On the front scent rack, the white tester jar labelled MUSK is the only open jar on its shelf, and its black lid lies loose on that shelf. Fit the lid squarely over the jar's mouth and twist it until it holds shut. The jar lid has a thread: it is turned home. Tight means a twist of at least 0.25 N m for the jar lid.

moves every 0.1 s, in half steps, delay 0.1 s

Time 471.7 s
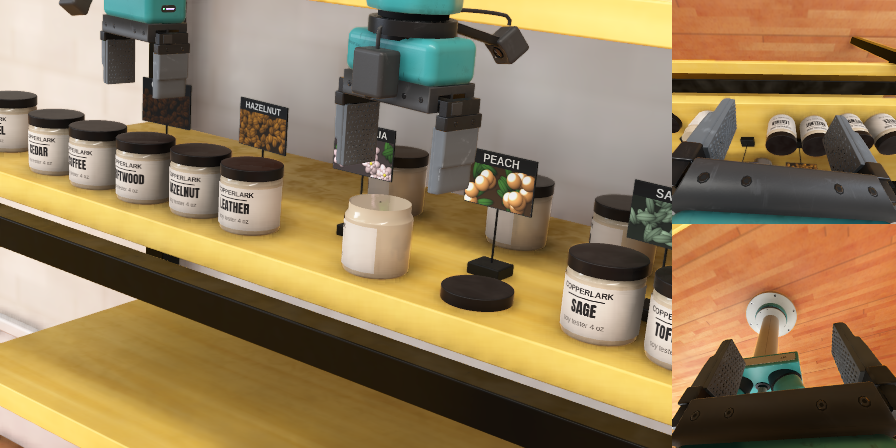C517 R518551460500600500568500426094 L447554559500600500432500573094

hold
R501502503 L500504500501498498500
R504506506 L500508500500494496500
R506514511500498500500 L503516499498486490500
R509522519501496498500 L507524499496476485500
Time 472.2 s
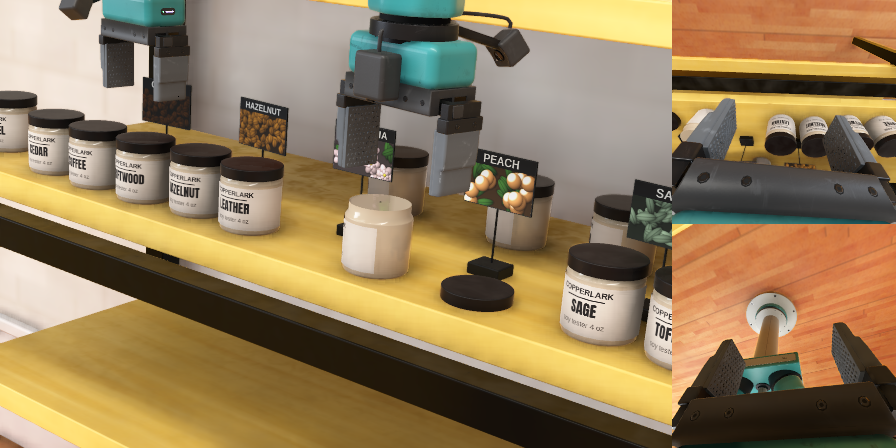C517 R518552461500600500568500427094 L448555559503600500429502571094

R513532530503496499500 L510534498494466478500
R519540537503496499500 L514540497492458473500
R522546540503494499500 L521544496489454469500
R521548542503492499500 L527542494487452468500
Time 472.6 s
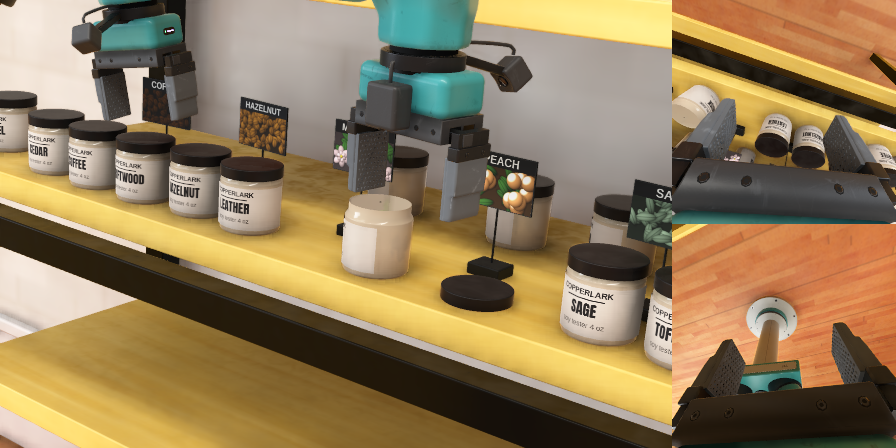C517 R522560468501600502570501429094 L450563559520598498414519548094

R519548541503492499500 L529536493486452468500
R519548541503494497500 L532532492485452469500
R519548541503492497500 L536530492484452471500
R517550540503492497500 L539530491482452471500
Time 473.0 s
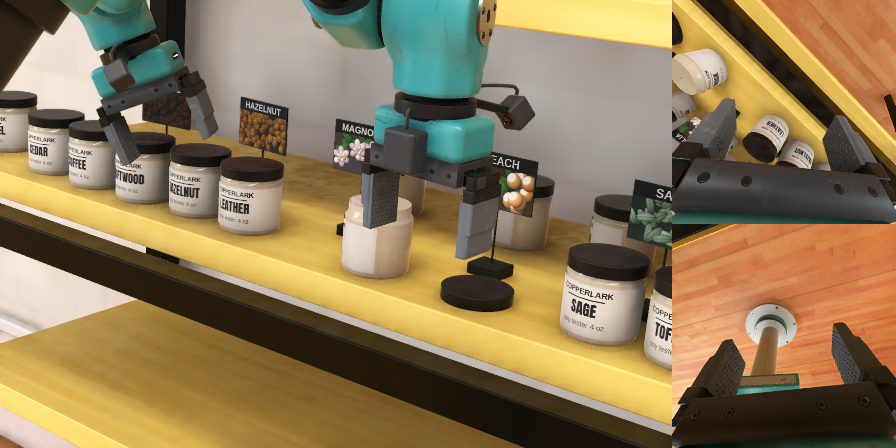C517 R526570477502600504574501433094 L457571557543590500410543512094

R517550540503492497500 L541526491480454470500
R517548542503490497500 L543524490480454470500
R516548544505490498500 L545524491479454469500
R515546546505488498500 L548522490477456468500
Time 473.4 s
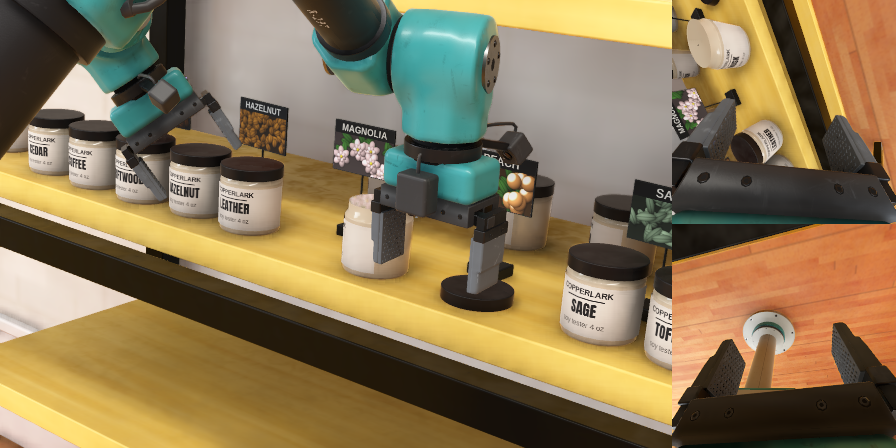C517 R529580485503600506578501438094 L465576556559580505422559479094

R515544546503488497500 L548518490479458469500
R514544549504488495500 L550518489477456468500
R513538551506486496500 L550518489475458467500
R511532555506486496500 L551516492477458468500
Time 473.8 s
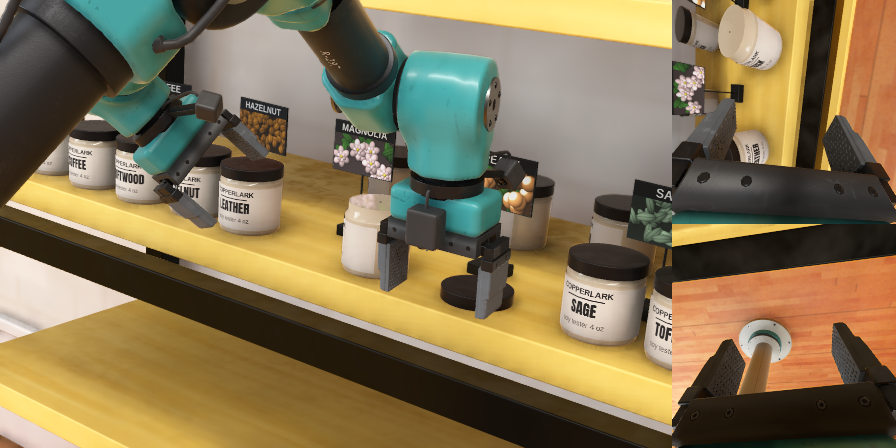C517 R533590497505599510584501446094 L477581554575564517455568442094

R512528558505486498500 L551514492476460466500
R513524560505486498500 L550512491476460464500
R515520561506486496500 L549514488476462464500
R514514563506486496500 L549514493475462461500
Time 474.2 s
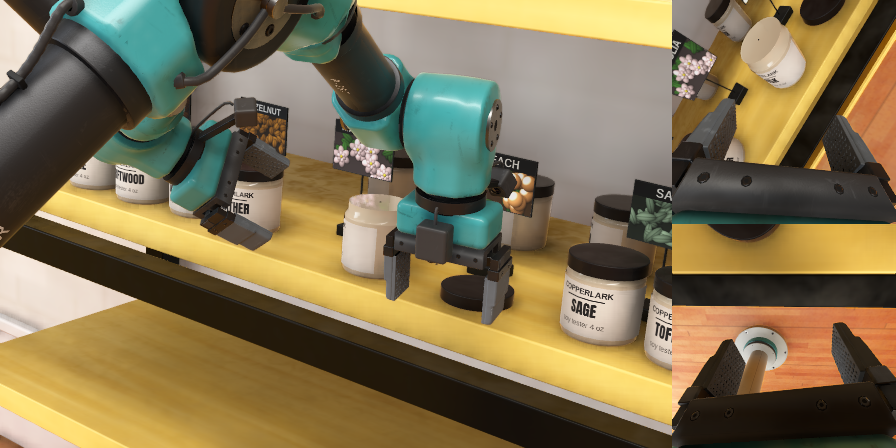C517 R536596508505599514589502454094 L487584552582550529488563423094

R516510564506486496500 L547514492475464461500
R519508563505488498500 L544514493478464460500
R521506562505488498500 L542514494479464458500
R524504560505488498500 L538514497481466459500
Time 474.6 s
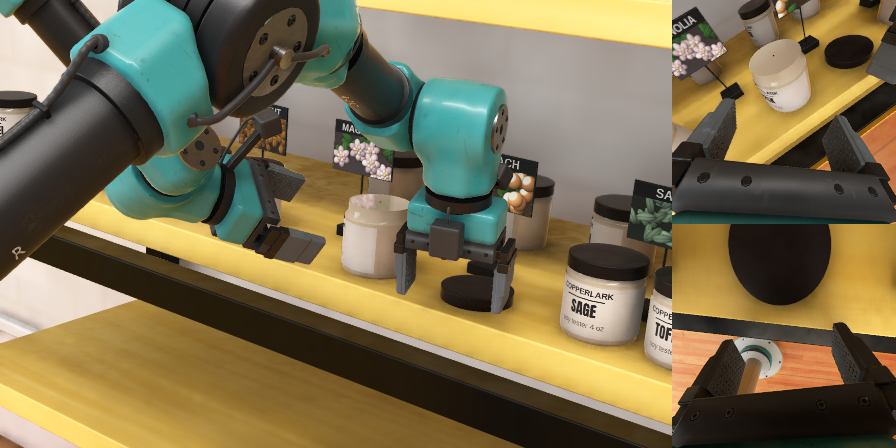C517 R540598523505598519594501465094 L499587550583529547533543416094

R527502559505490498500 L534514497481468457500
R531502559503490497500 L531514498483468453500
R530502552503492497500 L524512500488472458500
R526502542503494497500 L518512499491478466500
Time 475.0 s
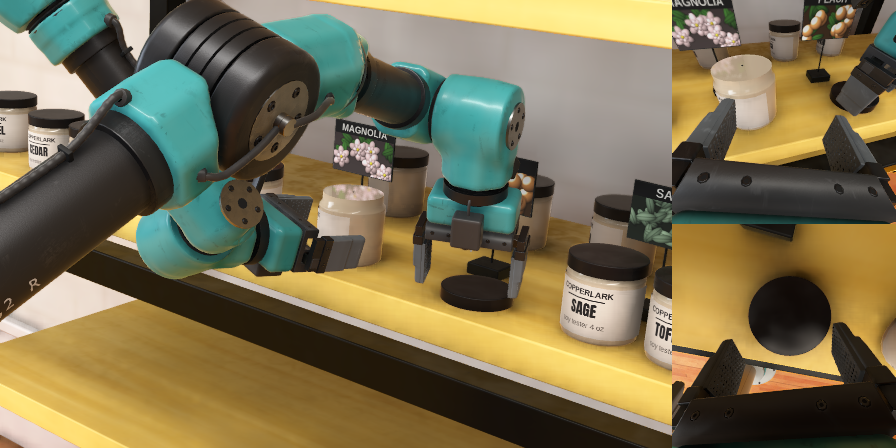C517 R546599537505597522596501473094 L506590550576510564563515424094

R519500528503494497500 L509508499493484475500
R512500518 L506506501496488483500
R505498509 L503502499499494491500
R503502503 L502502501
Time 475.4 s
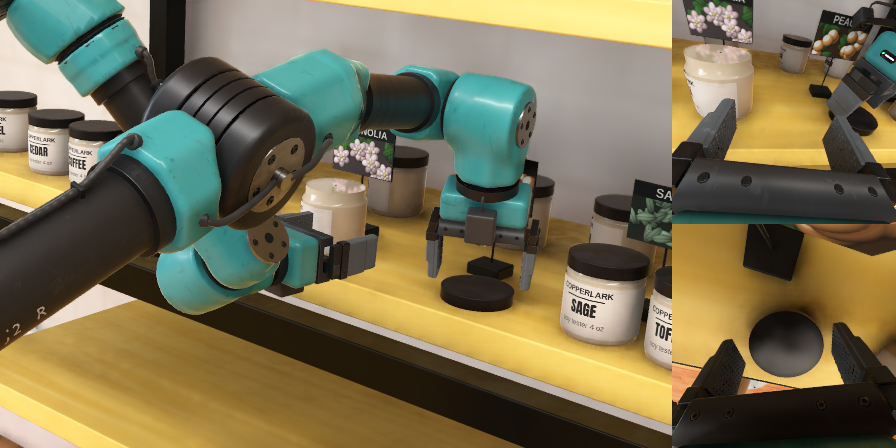C517 R550599542506597524597500476094 L508592550569500572572500431094

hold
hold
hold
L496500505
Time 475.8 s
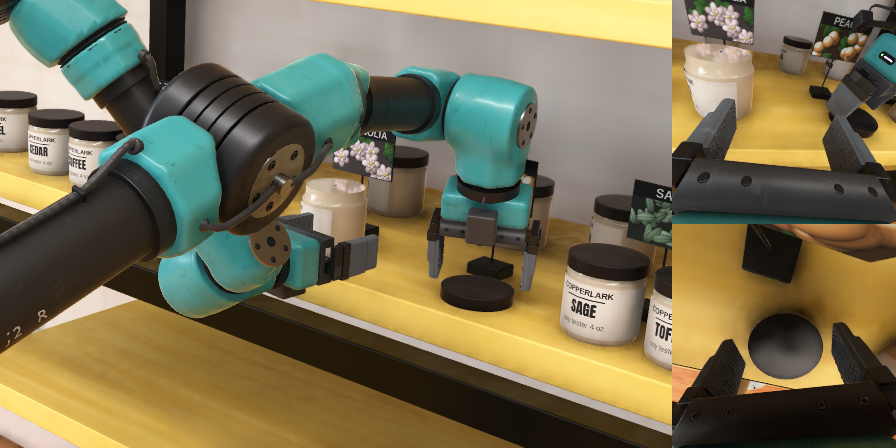C517 R550599542506597524597500476094 L508592550569500572572500431094

R499498497 L492498514500498500500
R498500495 L484498528500496500500
R498500495 L478500541500494500500
R498502495 L478500551500492500500
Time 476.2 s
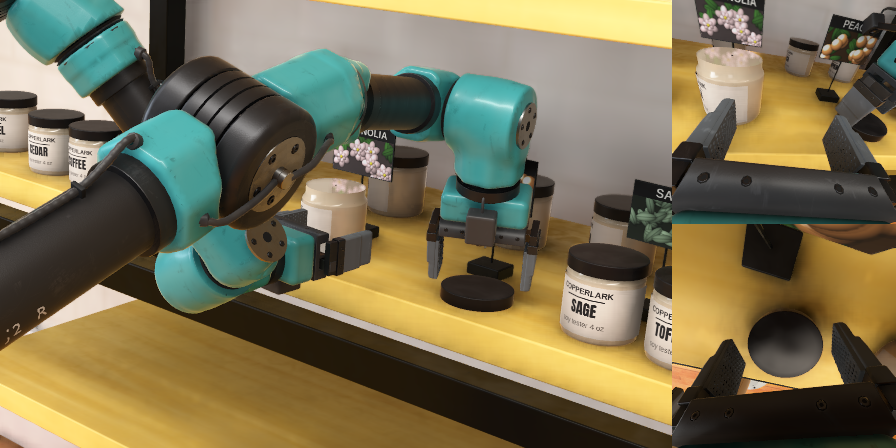C517 R550599541506597524597500476094 L506592554568500574574500432094

R496502494 L483498556500492500500
R498504495 L487500560500490500500
R500506496 L495500561500490500500
R500510496 L506500561500492500500
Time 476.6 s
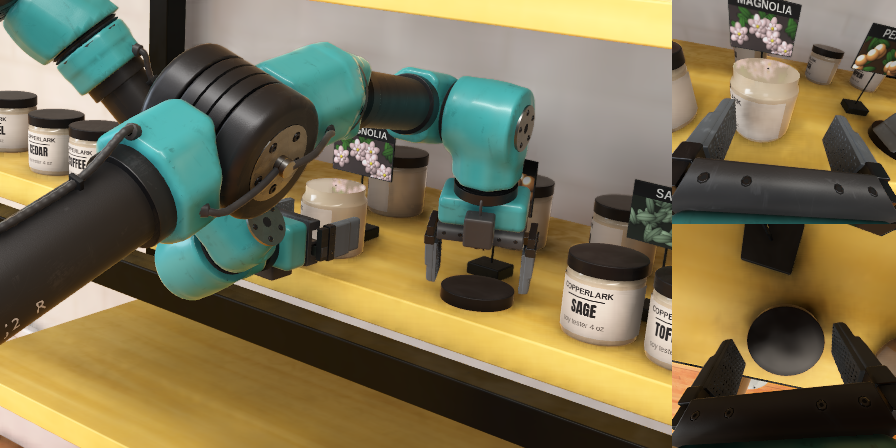C517 R549600540506597524597500476094 L502592567562500578578500438094

R498512499 L514498558500496500500
R500514500 L518500549
R500516500 L521502542
R500512500 L518500529
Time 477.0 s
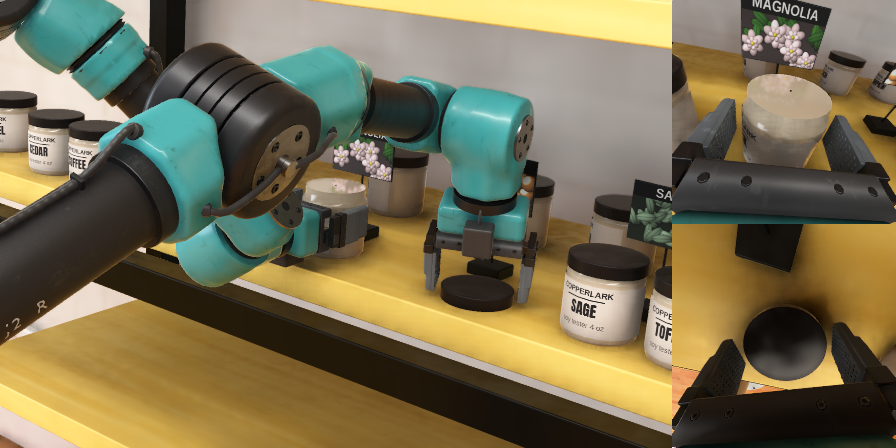C517 R549602540506597524597500476094 L505592579560500580580500440094

R500508500 L512500518
L506500507
R500500500
L500500500500498500500
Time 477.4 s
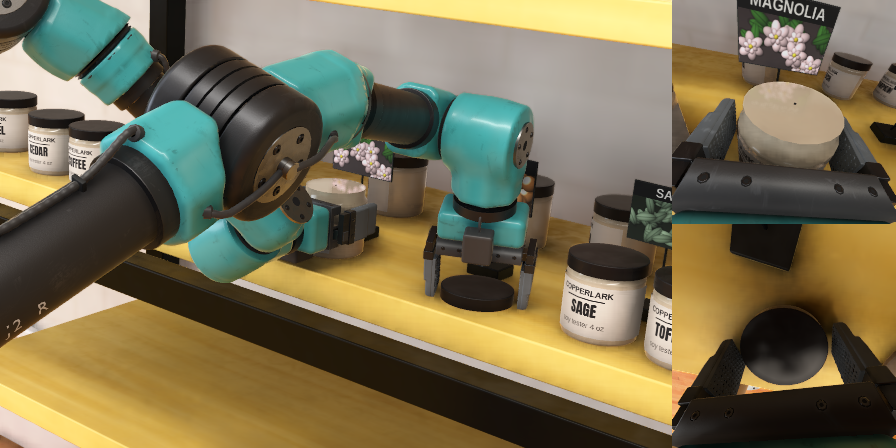C517 R549604540506597524597500476094 L507592582560500580580500440094

R500500500500500500484 L500500500500498500483
R500500500
hold
hold
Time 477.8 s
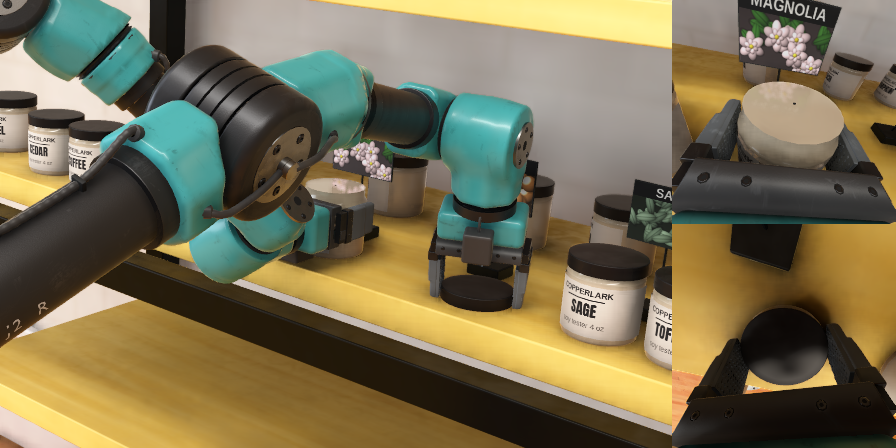C517 R549604540506597524597500476082 L507592582560500580580500440080

hold
hold
R499500497 L497500497500500500496
R494500493 L493500491
R490500487 L488500482
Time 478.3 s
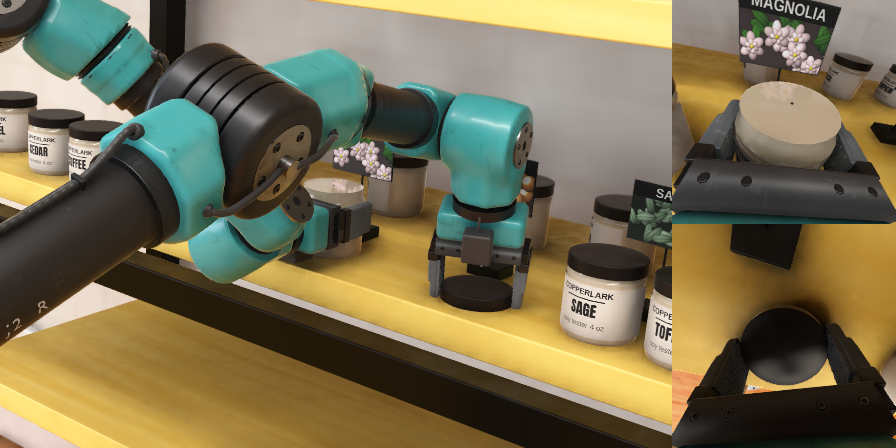C517 R549604540506597524597500476082 L507592582560500580580500440080

R487500484 L482500475
R486500481 L479500473
R486500481 L479500473
R488500486 L485500480
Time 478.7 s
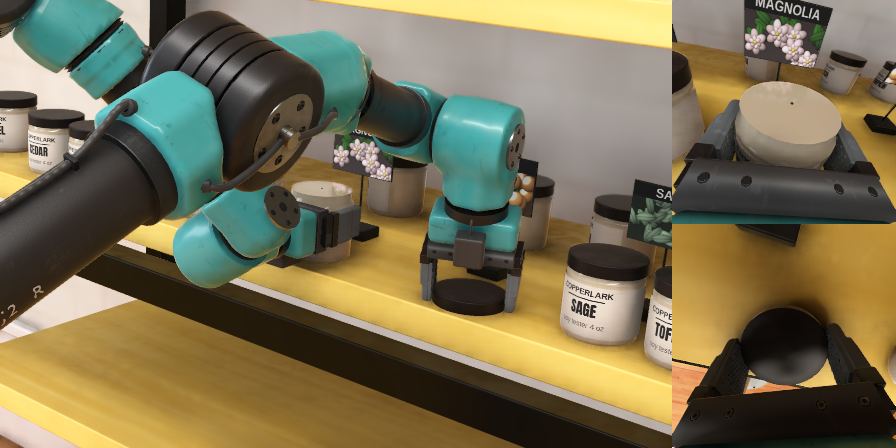C517 R546604536506597524597500476082 L503592576560500580580500440080

R493500491 L491500490
R495500496500500500512 L495498496500500500514
L499498497
R500500500
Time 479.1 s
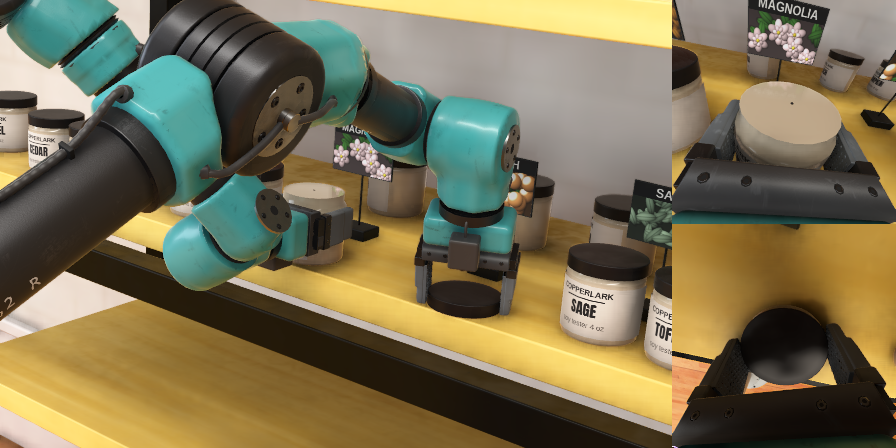C517 R545604534506597524597500476087 L501592574560500580580500440080

hold
hold
hold
L500502500
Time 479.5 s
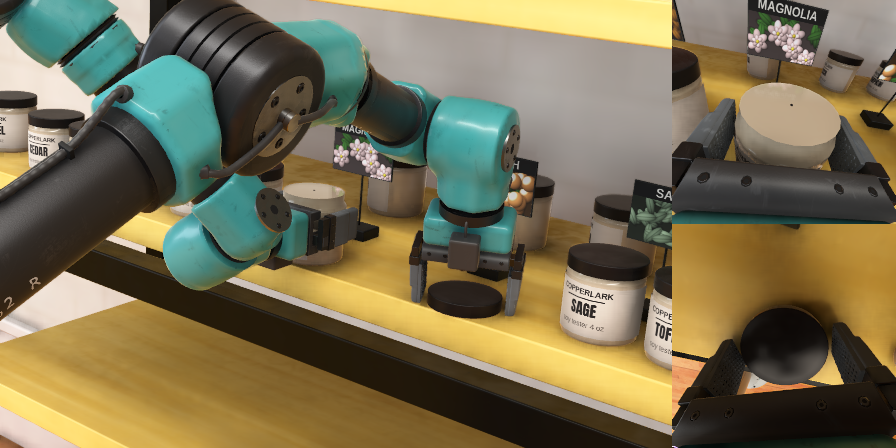C517 R545604534506597524597500476094 L501592574560500580580500440094

hold
R500502500493500501500 L500502500
R500504500481500505500 L500506500
R500506500471500507500 L500512500
R500506500468500508500 L500516500
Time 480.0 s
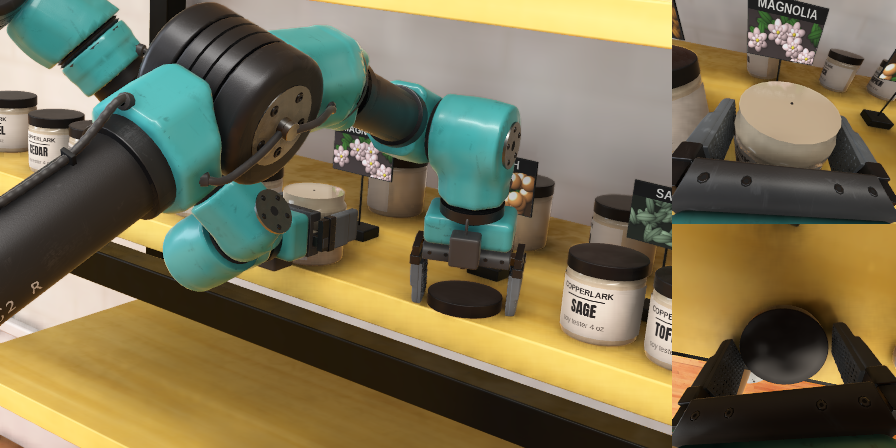C517 R545604534504598517597500476094 L501592574560500580580500440094

R498504499473500506500 L500514500
L500512500
L500508500
R501502498
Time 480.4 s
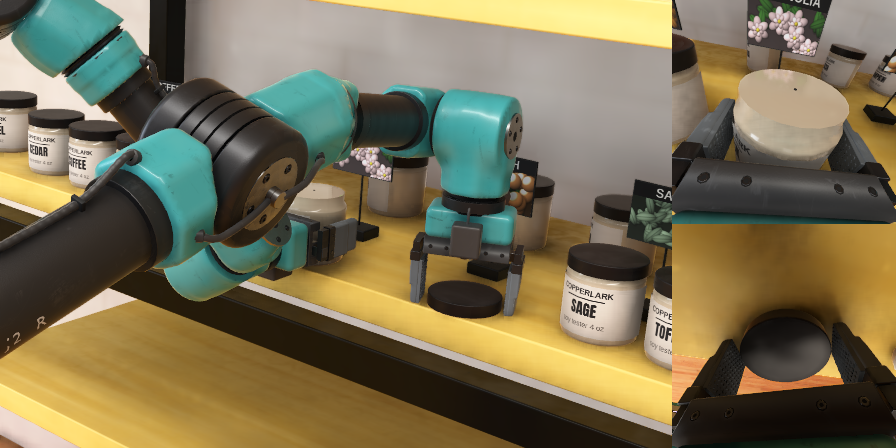C517 R545605534500600500597500476094 L501595574560500580580500440094

hold
hold
R500500500500500500476 L500500500500500500460
L500500500500500500460
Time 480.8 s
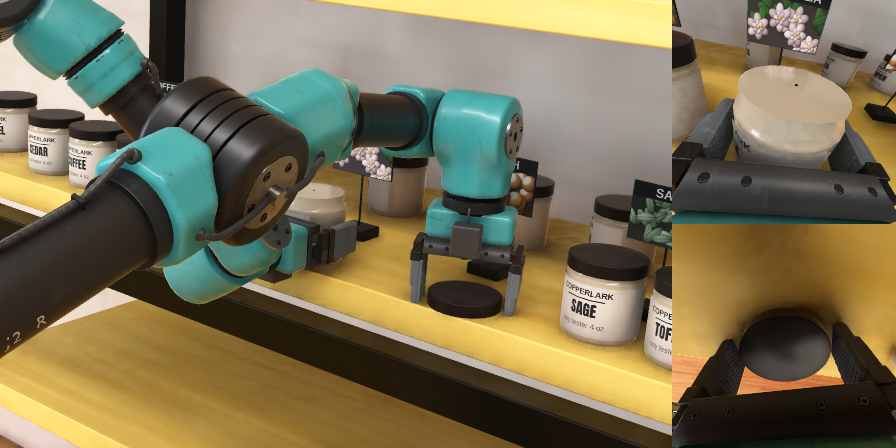C517 R545605534500600500597500476094 L501596574560500580580500440094

L500500500500500500460
L500500500500500500460
L500500500500500500490
L500500500500500500490
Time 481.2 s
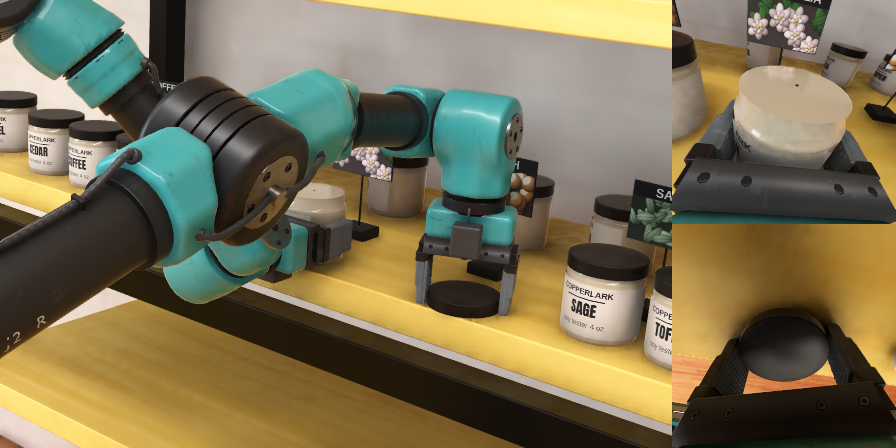C517 R545605534500600500597500476082 L501596574560500580580500440080

R502496501 L500498500500500500490
R502488501 L500494500
R500484500 L500490500
R498482499 L500486500
R498486499 L500490500
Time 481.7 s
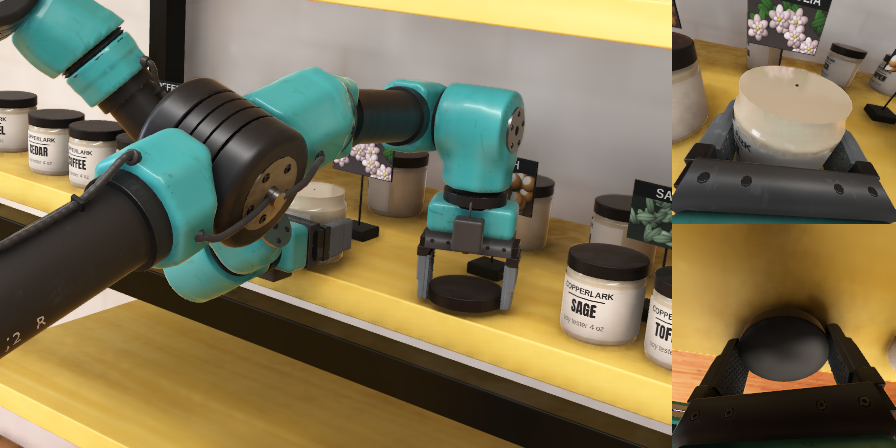C517 R545603534500600500597500476082 L501595574560500580580500440080

R500492500 L500494500
L500496500
hold
hold
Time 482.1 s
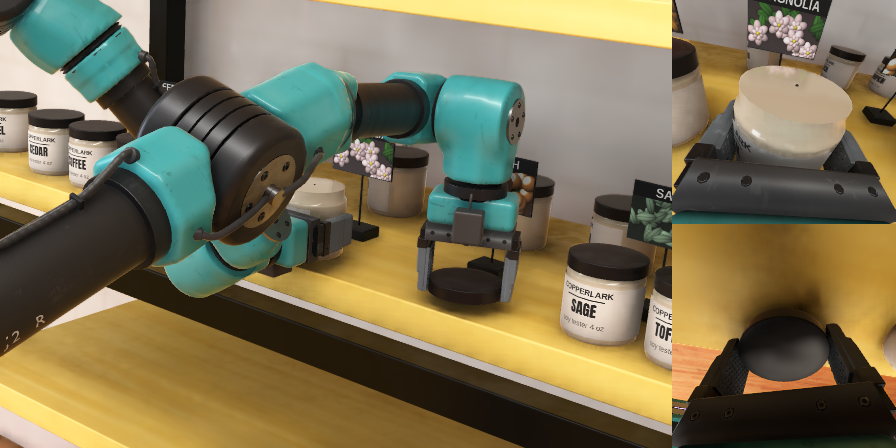C517 R545601534500600500597500476082 L501594574560500580580500440080

R496500494 L499498497
R490500487 L497496497
R481498472 L493494491
R472498459 L489494484
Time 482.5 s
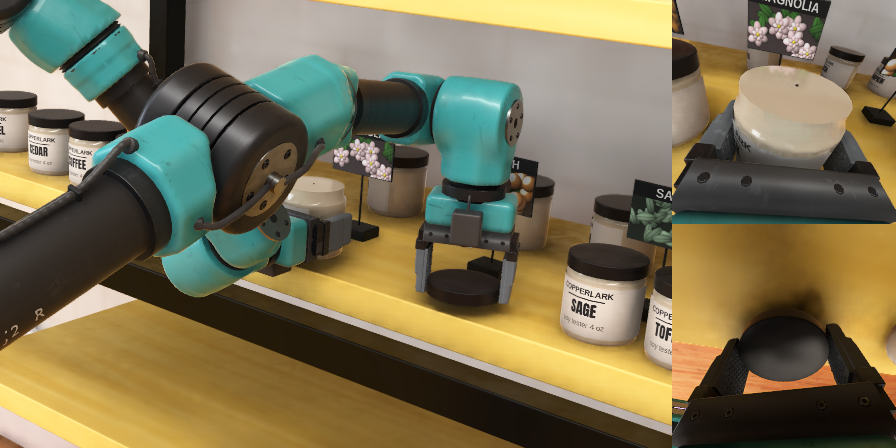C517 R544601533500600500597500476082 L501593574560500580580500440080

R464492441 L488492477500504500500
R458490430 L486492477500508500500
R455478428 L485492474500510500500
R453470432499496502500 L484494471500512500500
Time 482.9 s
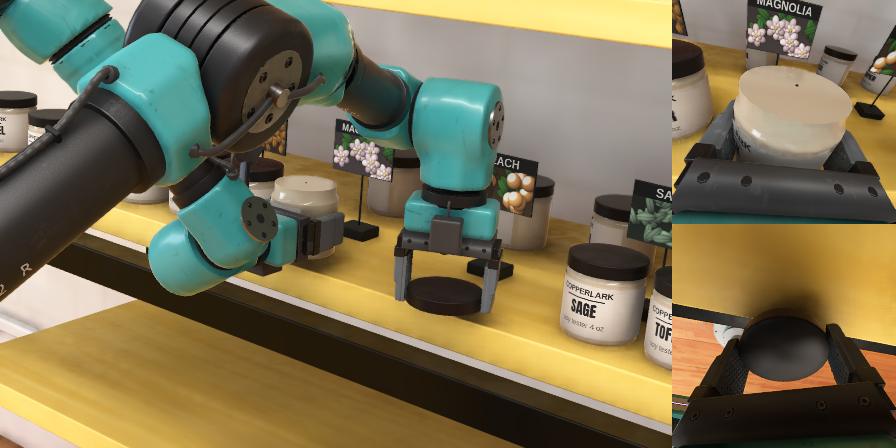C517 R537600521501600500597499476082 L498592569562500578578500438080

R459464449499478502500 L485494469500512500500
R463462469497458501500 L485494469500512500500
R464458489497448501500 L487496470500514500500
R461456499500446500500 L487496470500514500500
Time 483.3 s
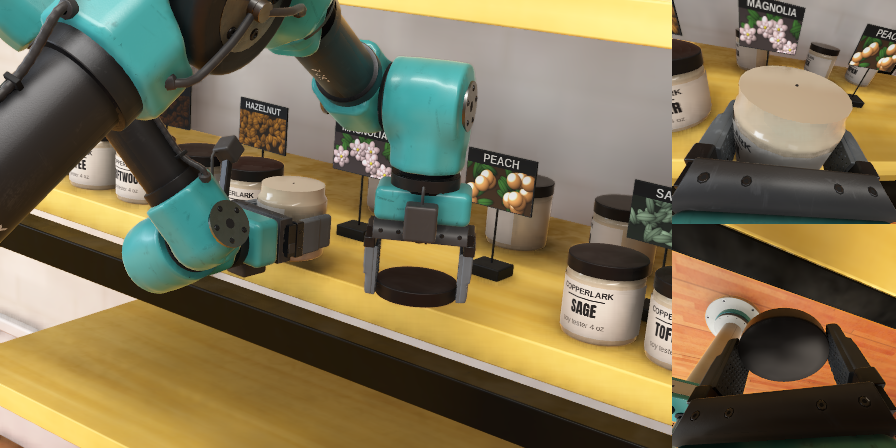C517 R527593510500600500600500492082 L495591563569500573573500431080

R454454511500446500500 L487496470500512500500
R449456522500446500500 L487496468500512500500
R442458534499446502500 L487494468500512500500
R436460542499448502500 L487494468500512500500
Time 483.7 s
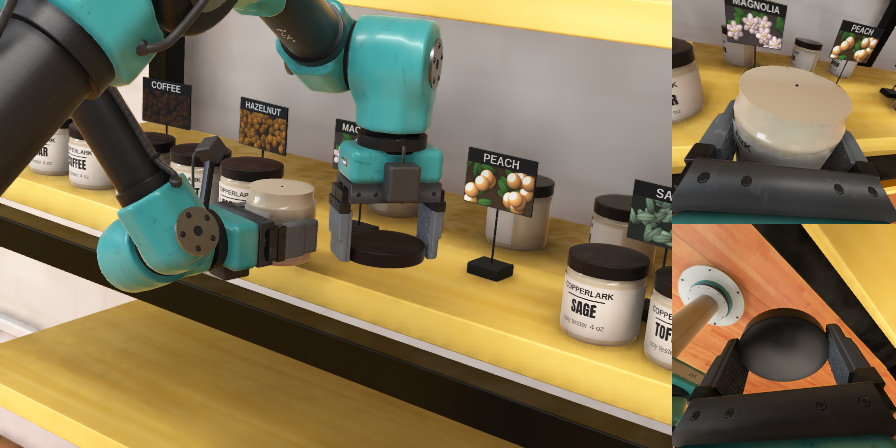C517 R518583512500600500595500532082 L492591556576500566566500424080

R431466549500448500500 L490496467500512500500
R431470553500448500500 L490498467500512500500
R433478554500450500500 L492496468501514498500
R430482557500450500500 L493496466501514498500
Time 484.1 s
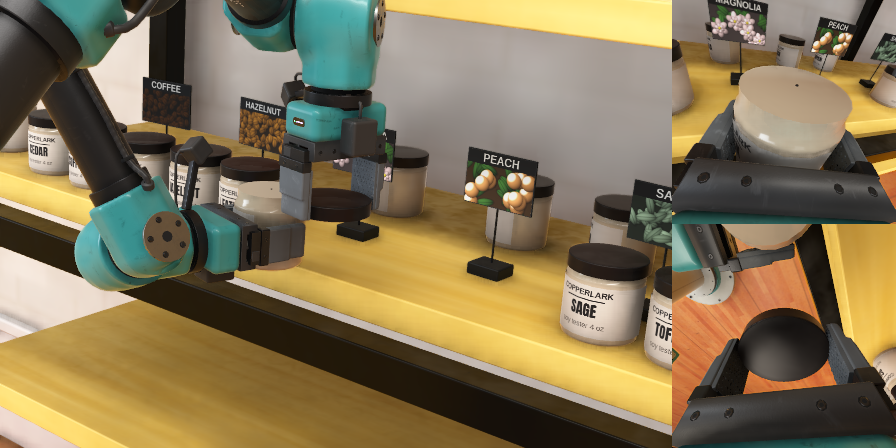C517 R503575522500600500575500566082 L490590549581500559559500419080

R436490553500448500500 L495498465500514500500
R442496549500448500500 L497498466500516500500
R459500535502456501500 L501498472500514500500
R475502522499464502500 L502498479500510500500
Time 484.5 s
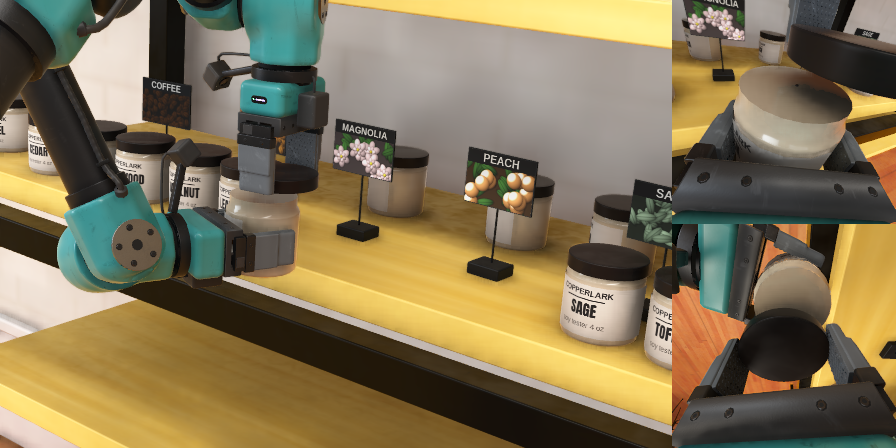C517 R490573533500600500544500590082 L489590541587500549549500413080

R490502509499476502500 L504498486500508500500
R494504504500486500500 L501498492
R500500500 L500498496500502500500
R500500500500498500500
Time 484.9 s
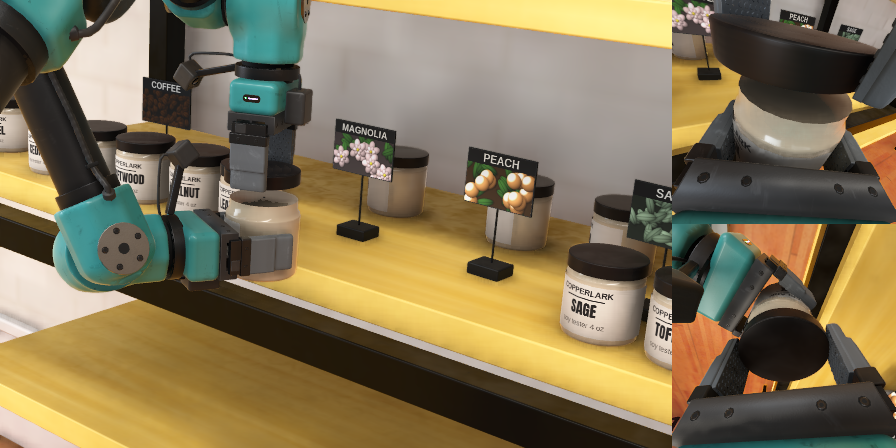C517 R486573536500600500525500597082 L489590538590500544544500410080

hold
hold
R503504493
R506506485
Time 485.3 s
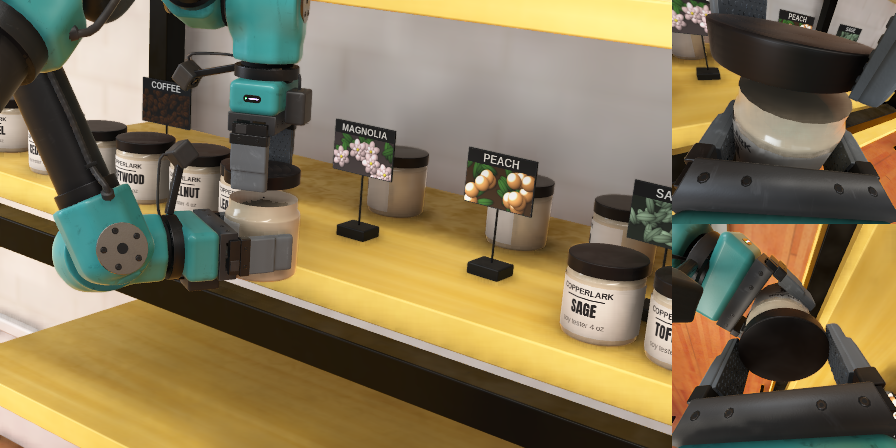C517 R486573536500600500524500597082 L489590538590500544544500410080

R506510487
R502514496
R500516500
R500516500
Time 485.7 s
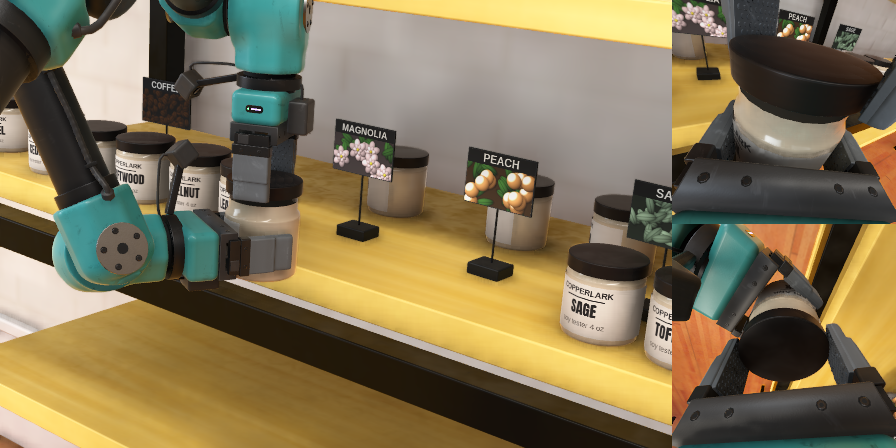C517 R487576534500600500524500597082 L489590538590500544544500410080

R500516500
R500514500
R500512500
R500510500
